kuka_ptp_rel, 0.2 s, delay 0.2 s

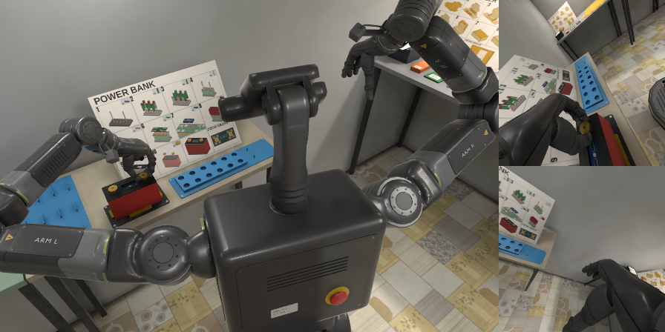R joints 136 68 -68 116 -79 110 -130, 359 -298 339, 0 0 -100, 100 0 0, 96, tips 15 -12 123, 21 106 124, 4 106 125, -13 107 122, -28 104 102. L joints 126 76 -109 112 116 -62 -31, 439 282 107, 0 1 -100, -47 88 1, 17, tips 16 -29 124, 24 -61 125, 7 -61 125, -10 -43 56, -22 -42 51. Torso joints 189. Base. Camera -308 160 761, 71 -18 -67, -26 -96 -2

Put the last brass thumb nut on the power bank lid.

L: PTP_REL {A1 -4.00, A2 -7.27, A3 3.10, A4 -8.34, A5 4.10, A6 -13.83, A7 -20.79}
L: GRIP(1.6)
